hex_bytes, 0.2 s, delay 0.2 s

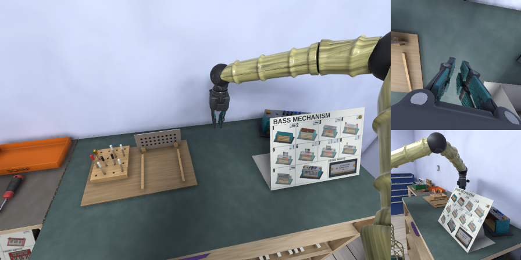R 103 543 685, 1 100 -1, 100 -1 2, 15. Base. Head -5 41. Camera 693, 0 65 76, 100 0 0

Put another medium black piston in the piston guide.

7515318147FF8127B9DD9800800800800800
